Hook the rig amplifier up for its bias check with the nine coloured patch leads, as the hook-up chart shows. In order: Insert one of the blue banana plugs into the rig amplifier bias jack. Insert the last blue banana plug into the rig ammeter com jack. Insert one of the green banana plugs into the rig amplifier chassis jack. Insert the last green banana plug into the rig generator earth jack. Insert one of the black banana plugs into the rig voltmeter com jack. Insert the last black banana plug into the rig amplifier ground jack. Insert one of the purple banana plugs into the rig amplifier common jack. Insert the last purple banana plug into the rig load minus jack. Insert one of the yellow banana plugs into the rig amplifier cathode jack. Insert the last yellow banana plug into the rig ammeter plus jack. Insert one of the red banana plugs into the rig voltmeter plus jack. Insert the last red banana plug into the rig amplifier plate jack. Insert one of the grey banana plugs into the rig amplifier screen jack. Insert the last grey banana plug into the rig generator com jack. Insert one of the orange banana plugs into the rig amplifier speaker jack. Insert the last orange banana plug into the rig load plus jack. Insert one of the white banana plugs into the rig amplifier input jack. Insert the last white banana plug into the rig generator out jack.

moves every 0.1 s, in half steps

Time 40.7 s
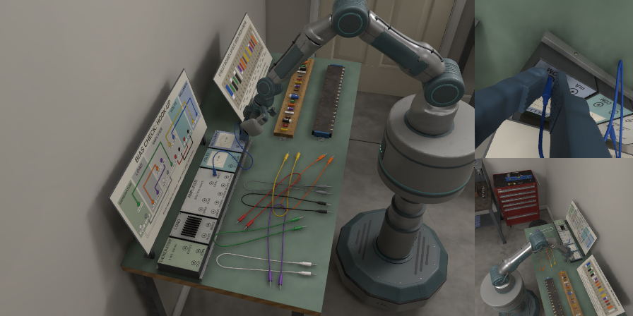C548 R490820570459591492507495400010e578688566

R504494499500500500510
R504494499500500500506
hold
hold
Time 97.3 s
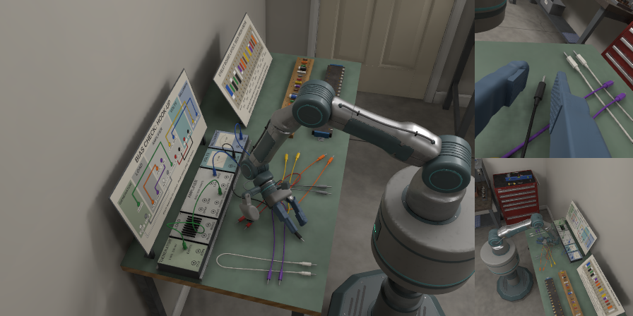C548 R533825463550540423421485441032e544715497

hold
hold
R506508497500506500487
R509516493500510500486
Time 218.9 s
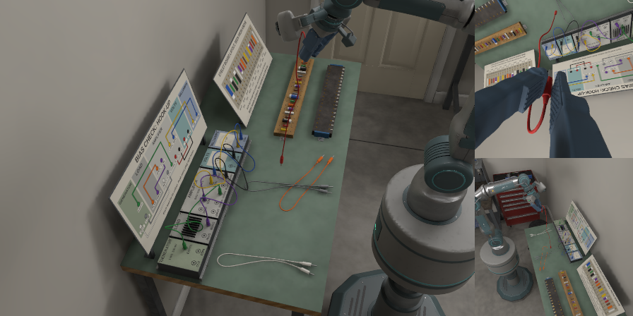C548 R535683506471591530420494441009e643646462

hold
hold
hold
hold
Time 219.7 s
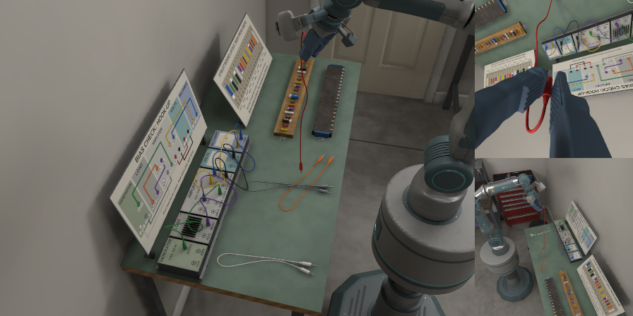C548 R535683506471591530420494441009e643646462

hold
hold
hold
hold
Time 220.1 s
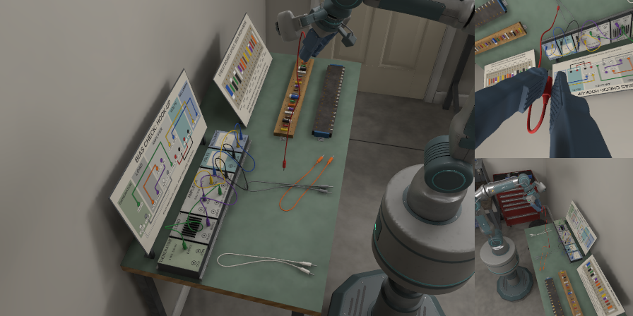C548 R535683506471591530420494441009e643646462

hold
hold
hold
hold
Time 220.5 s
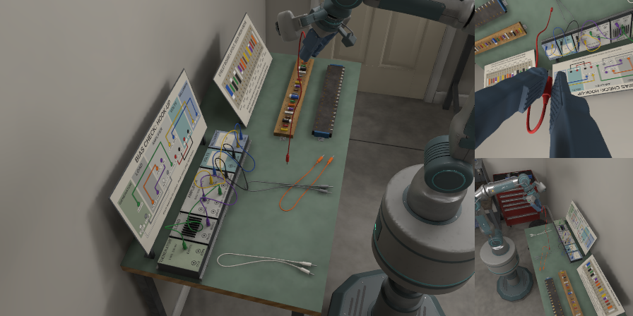C548 R535683506471591530420494441009e643646462

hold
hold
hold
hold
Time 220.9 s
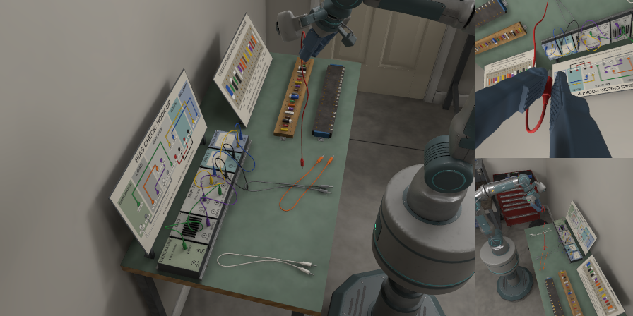C548 R535683506471591530420494441009e643646462

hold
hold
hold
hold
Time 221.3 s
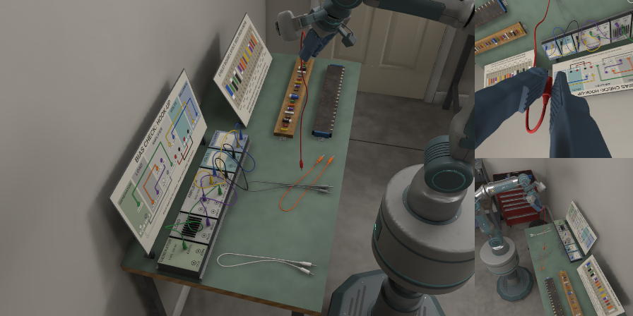C548 R535683506471591530420494441009e643646462

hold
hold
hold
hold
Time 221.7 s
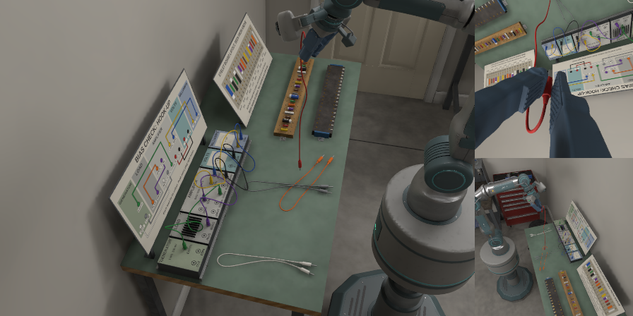C548 R535683506471591530420494441009e643646462

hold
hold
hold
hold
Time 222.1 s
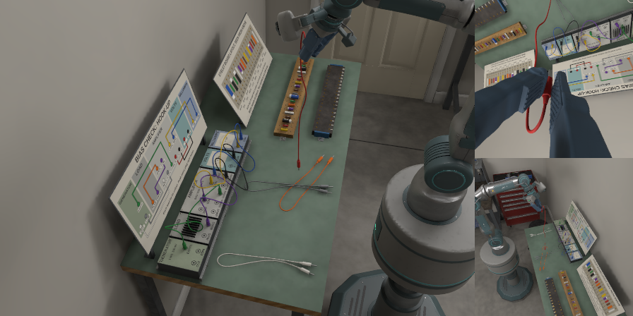C548 R535683506471591530420494441009e643646462

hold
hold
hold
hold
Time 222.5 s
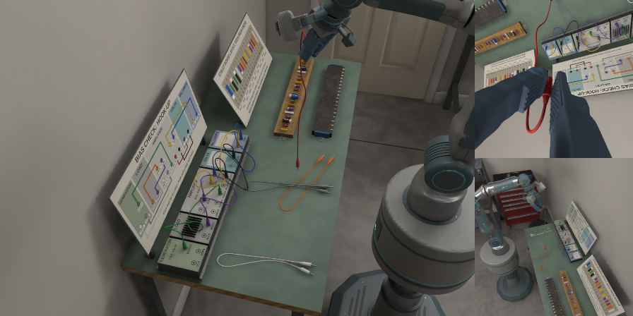C548 R535683506471591530420494441009e643646462

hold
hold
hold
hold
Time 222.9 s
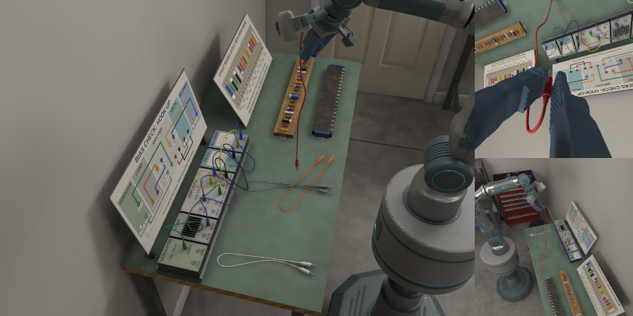C548 R535683506471591530420494441009e643646462

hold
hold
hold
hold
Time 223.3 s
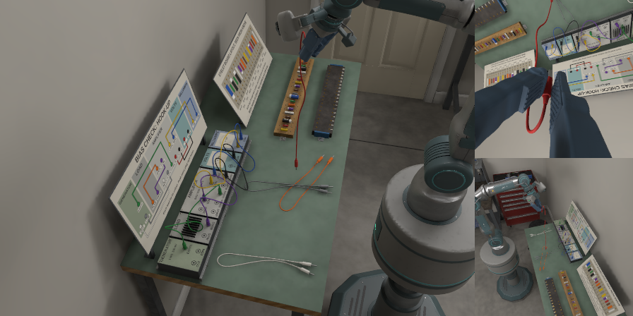C548 R535683506471591530420494441009e643646462

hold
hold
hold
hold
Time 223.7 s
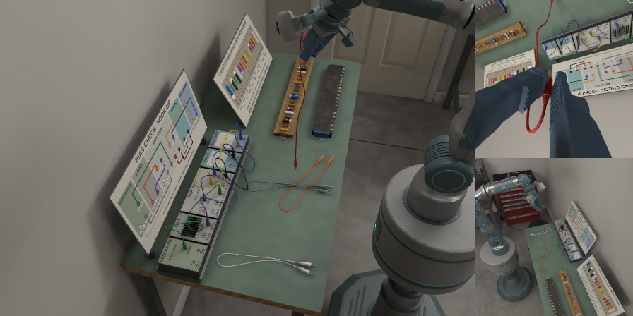C548 R535683506471591530420494441009e643646462

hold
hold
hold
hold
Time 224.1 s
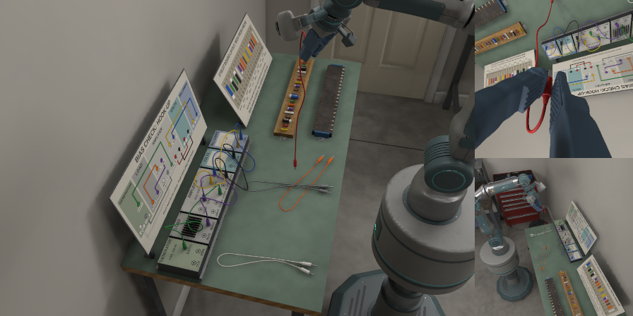C548 R535683506471591530420494441009e643646462

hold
R508502474500498502500
R512508448500494502500
R520512418503484506500
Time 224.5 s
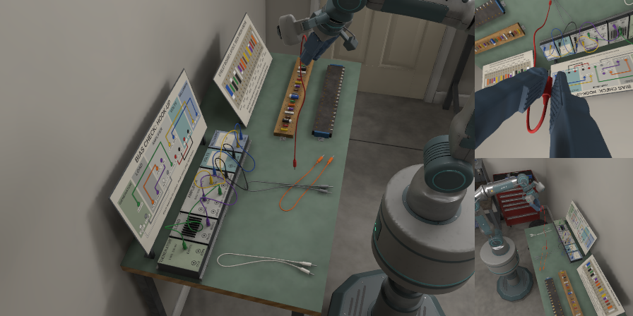C548 R536684501470591530421494439009e646647461

R523516401503476508500
R528520392504470512500
R528522391502466512500
R526524391500464512500
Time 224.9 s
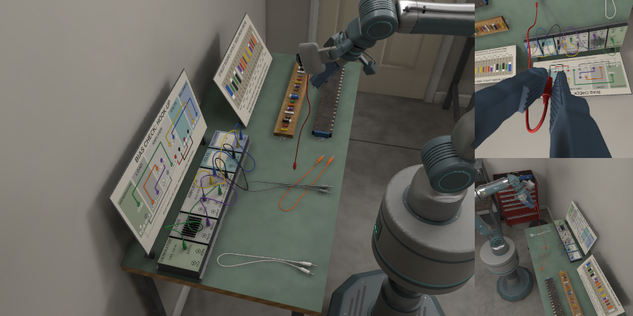C548 R541688481459587527434492425009e661649464

R524528391500464510500
R523546401501466504500
R517566416502470498500
R506590448503480491500
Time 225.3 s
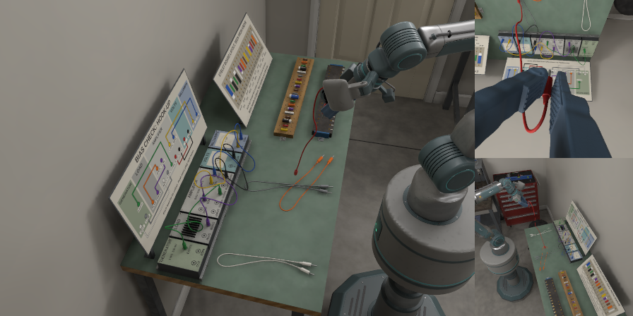C548 R545697461450585518453491412009e669652472

R493602481504492487500
R474602516504504485500
R458592541504512487500
R446578557505518491500
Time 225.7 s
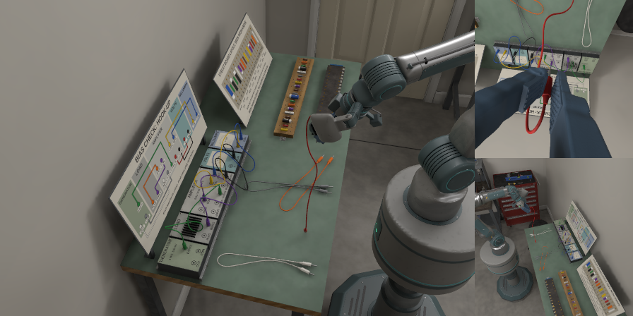C548 R541717462458589520452498412009e660649469

R439566566503520493500
R436560573503520495500
R435558575504520497500
R437556575504518499500
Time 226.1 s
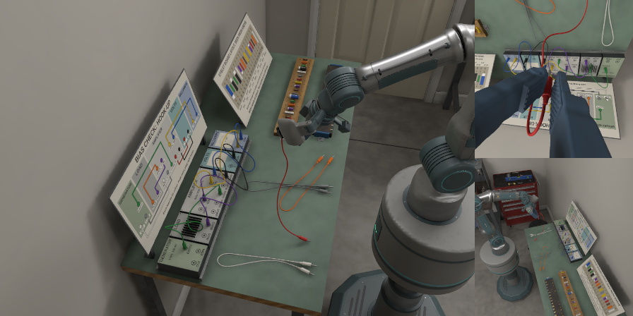C548 R528731476466590527441502419009e641646464

R439556574502518502500
R438558572500516502500
R440562572500514502500
R442566570502512502500
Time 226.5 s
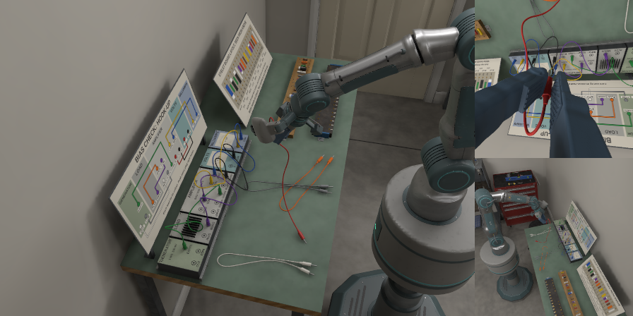C548 R515744490470590530432502427009e622647465

R444568567502512502500
R445572565500510502500
R445574565498508502500
R447574565499508504500
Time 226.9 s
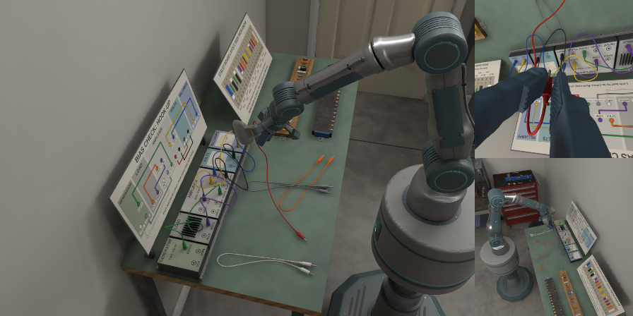C548 R504759503472591532427502432009e602651469

R447574565499508504500
R449576564499508506500
R449576562499508506500
R451580560499506506500
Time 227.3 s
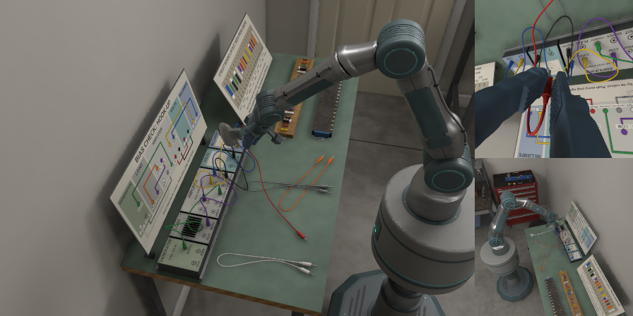C548 R493775516472590532423499436009e586660476

R452582556499504506500
R460592545497504505500
R469596533497502505500
R477596520
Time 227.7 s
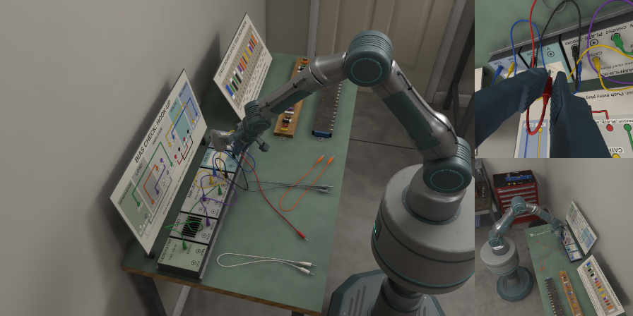C548 R484794525471591531421496438009e571671484

R483588511498500502500
R488572504498498498500
R492556503
R489542510500498498500
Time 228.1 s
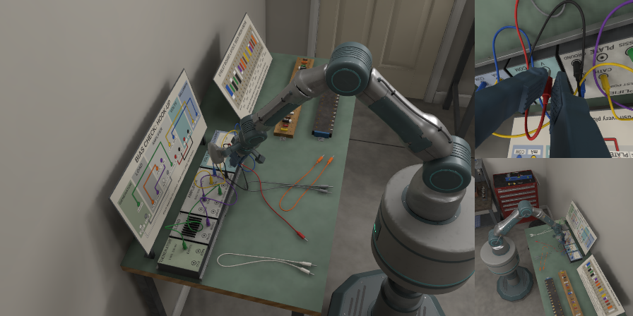C548 R481810527471591529422495438009e562681488

R487532520
R486514528500500502500
R488498530501502506500
R495490519
